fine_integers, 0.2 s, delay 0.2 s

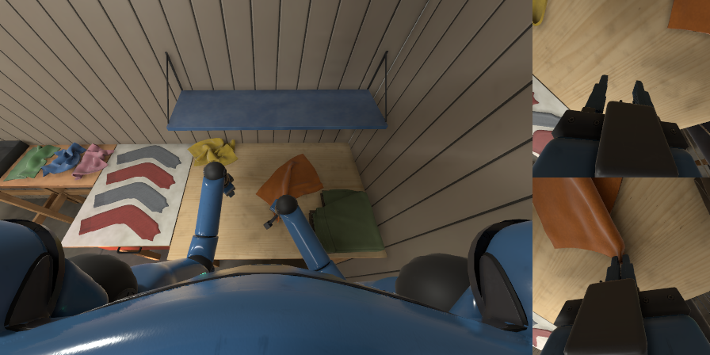R 398 -63 53, 23 3 -97, -54 -82 -16, 7. L 491 182 107, 19 0 -98, -68 -72 -13, 47. Base. Head 0 58. Camera 99 1 848, 53 0 -85, 0 -100 0
39825,-6285,5328,-28869,8908,-3278,677,49052,18210,10678,-28337,11442,-2652,4679,0,0,0,3,10116

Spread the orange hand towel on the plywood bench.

39744,-6391,5320,-27681,8606,-3745,730,50091,12641,8993,-28738,11029,-2071,4379,-4,-8,3,9,10114
